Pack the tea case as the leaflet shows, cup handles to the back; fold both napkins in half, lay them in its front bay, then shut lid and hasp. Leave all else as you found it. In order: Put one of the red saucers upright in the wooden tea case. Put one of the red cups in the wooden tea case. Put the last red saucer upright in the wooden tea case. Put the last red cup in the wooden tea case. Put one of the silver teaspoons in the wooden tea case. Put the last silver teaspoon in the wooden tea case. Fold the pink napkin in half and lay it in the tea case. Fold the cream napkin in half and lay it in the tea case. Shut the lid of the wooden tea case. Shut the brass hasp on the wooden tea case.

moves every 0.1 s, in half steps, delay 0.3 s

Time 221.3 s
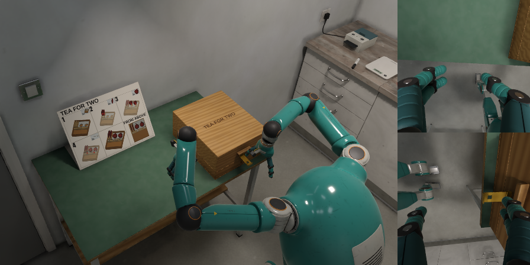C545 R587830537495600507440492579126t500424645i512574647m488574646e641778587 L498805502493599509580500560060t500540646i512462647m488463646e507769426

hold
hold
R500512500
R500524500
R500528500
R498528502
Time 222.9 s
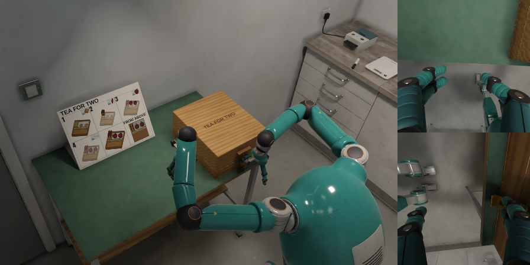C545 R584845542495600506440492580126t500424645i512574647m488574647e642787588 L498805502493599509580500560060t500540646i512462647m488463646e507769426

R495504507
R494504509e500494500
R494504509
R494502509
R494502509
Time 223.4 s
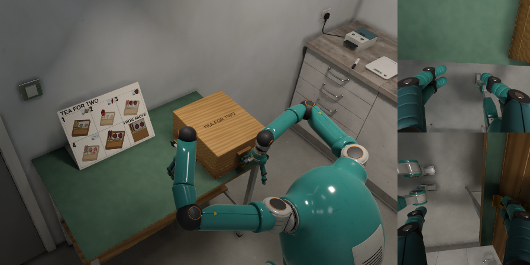C545 R583846543495600506440492580126t500424645i512574647m488574647e642787588 L498805502493599509580500560060t500540646i512462647m488463646e507769426

R500500500i500503499m500503499
Ri500505498m500505498
Rm500505498
Ri500504498m500505498
Ri500505498
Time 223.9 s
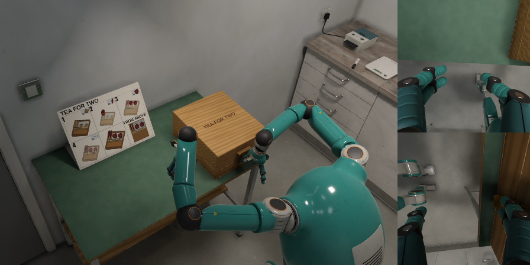C545 R583846544495600506440492579126t500424645i512572647m488572647e642787588 L498805502493599509580500560060t500540646i512462647m488463646e507769426

Rm500505498
Rm500506498
R506498491i500505498
R516494477
R519474474i500501500m500501500
R516446478i500498501m500497501
R518424486i500497501
R524414495
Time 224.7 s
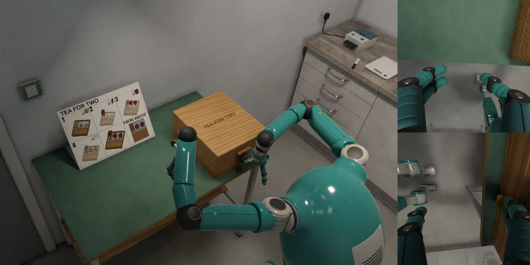C545 R585845540495600506440492579126t500424645i512577645m488578645e641785588 L498805502493599509580500560060t500540646i512462647m488463646e507769426

R544428514
R566454536
R579472550e595482526
R583480551e604484522
R583484551
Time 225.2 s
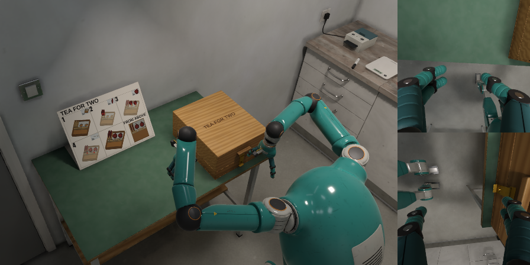C545 R594826540494600507440491579126t500424645i512574646m488574647e651775591 L498805502493599509580500560060t500540646i512462647m488463646e507769426

R583486551
R582484553
R584482553
R581482551
R577484550
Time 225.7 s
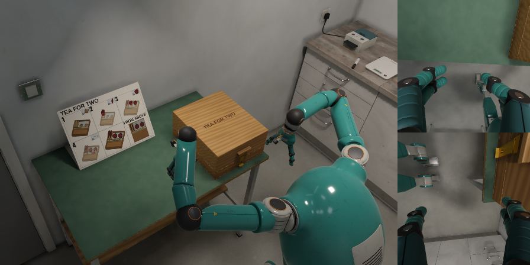C545 R617821555494600506440491579126t500424645i512574646m488574647e683772594 L498805502493599509580500560060t500540646i512462647m488463646e507769426

R563488541
R546492528
R525496515
R509498506
hold
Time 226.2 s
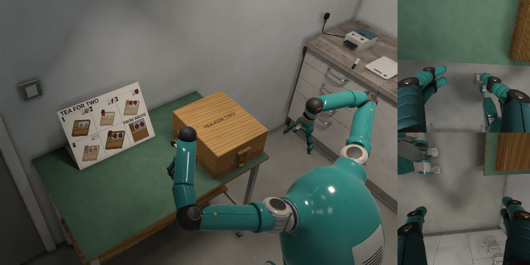C545 R637816567494600506440492580126t500424645i512574646m488574647e711770586 L498805502493599509580500560060t500540646i512462647m488463646e507769426

hold
hold
hold
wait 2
R500500500502500500500
hold
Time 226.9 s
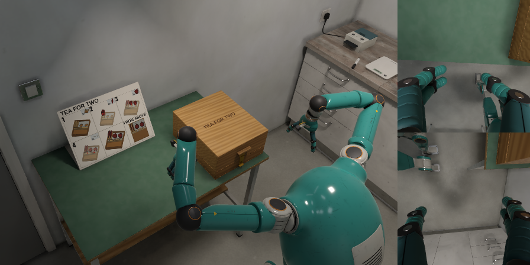C545 R639816568495600506440492580126t500424645i512574646m488574647e712770585 L498805502493599509580500560060t500540646i512462647m488463646e507769426

hold
hold
hold
hold
hold
hold
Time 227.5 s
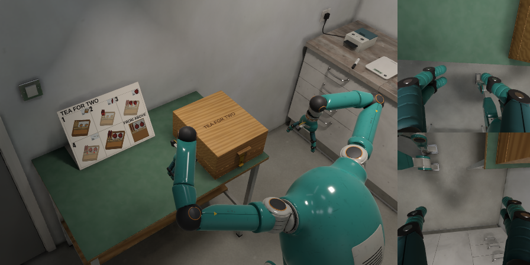C545 R639816568495600507440491579126t500424645i512574646m488574647e712770585 L498805502493599509580500560060t500540646i512462647m488463646e507769426

hold
hold
hold
hold
hold
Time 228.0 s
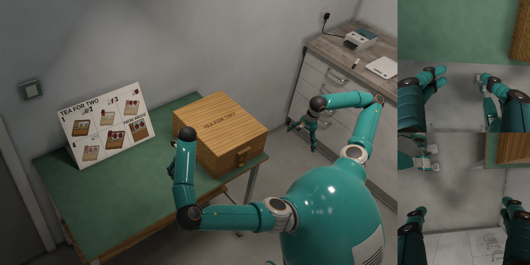C545 R639816568495600507440491579126t500424645i512574646m488574647e712770585 L498805502493599509580500560060t500540646i512462647m488463646e507769426

done
